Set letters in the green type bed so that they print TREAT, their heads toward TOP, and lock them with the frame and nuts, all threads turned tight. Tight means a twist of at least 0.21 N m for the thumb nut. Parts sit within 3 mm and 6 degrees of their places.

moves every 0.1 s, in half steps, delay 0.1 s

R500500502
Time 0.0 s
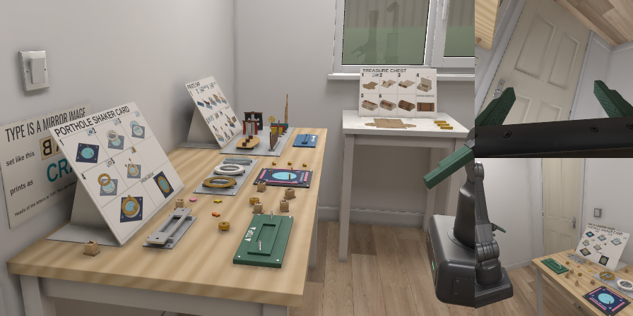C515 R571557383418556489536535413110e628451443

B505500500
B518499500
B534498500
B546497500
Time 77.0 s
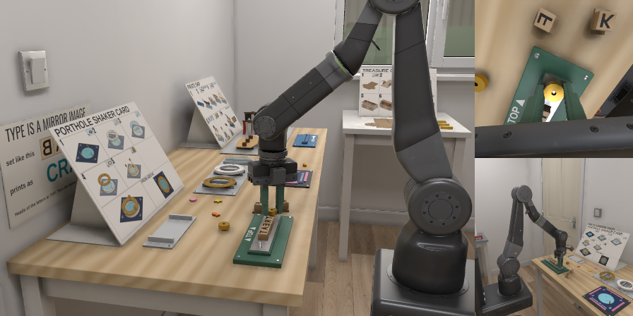C515 R521608506500600500598500520025e576481475

R500500502500608500500
R500500500500610500500
R500500500500610500500
R500500500500610500500
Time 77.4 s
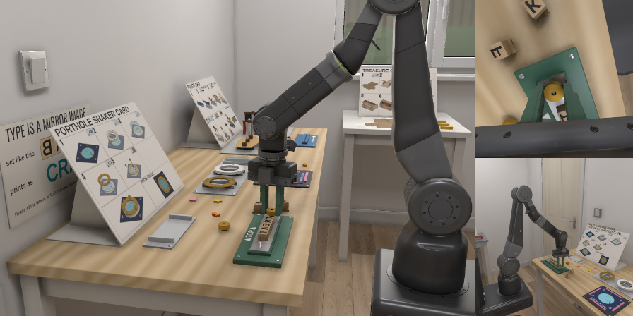C515 R521608506500600500581500441025e576481475

R500500500500610500500
R502500500500610500500
R502500500500584500500
R502500500500540500500
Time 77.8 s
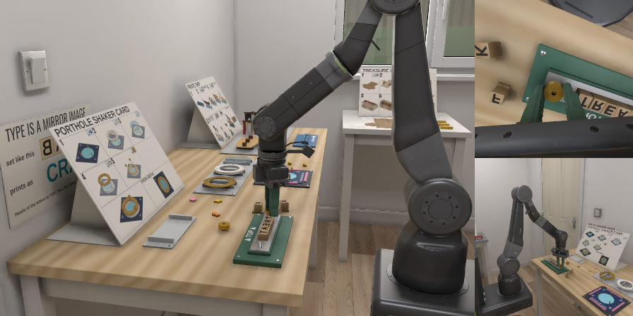C515 R521608506500600500511500401025e576481475

hold
hold
R502500500500500500510
R502500500500500500509
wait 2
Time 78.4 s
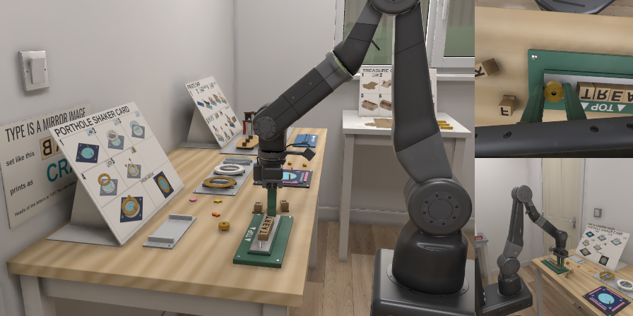C515 R521608506500600500493500400025e576481475

hold
R500500500
R500500500500492500500
R500500500500452500500
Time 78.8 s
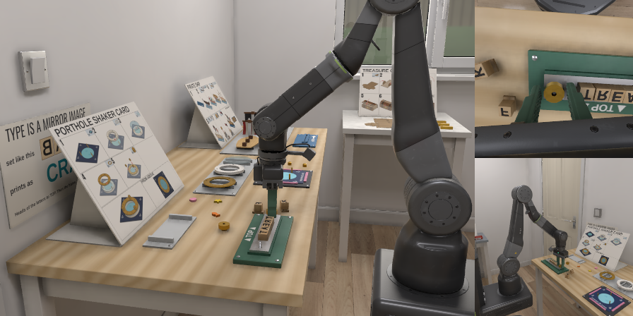C515 R522608506500600500494500400034e576481475

R500498500500408500500
R500498500500390500500
R500500500500386500500
R500500500500384500500
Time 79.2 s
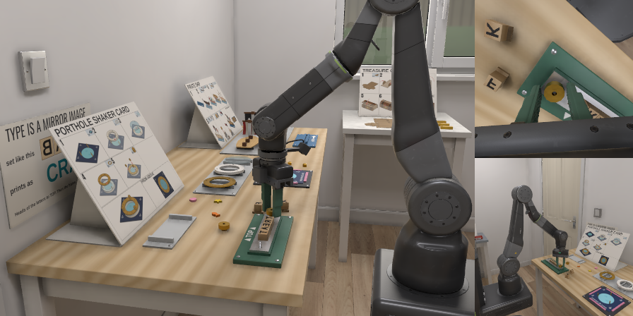C515 R521608506500600500557500418034e576481475

R502500498500386500500
R502498498500386500500
R500498500500386500500
R500500500500386500500
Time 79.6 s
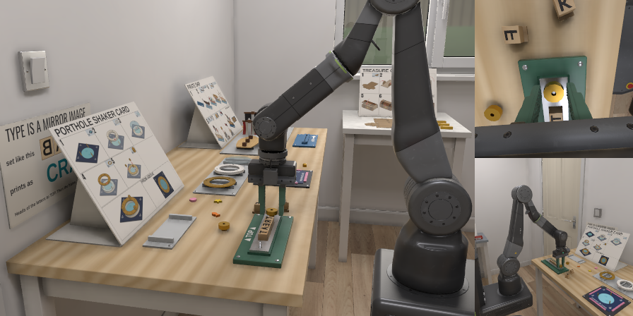C515 R521608506500600500600500491034e576481475

R502500500500384500500
R502500500500384500500
R500498500500386500500
R500498500500386500500
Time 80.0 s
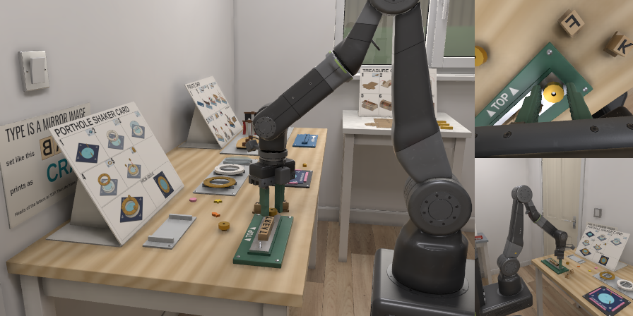C515 R521608506500600500571500571034e576481475

R502500500500386500500
R502500500502386500500
R500500500502384500500
R500498498500384500500
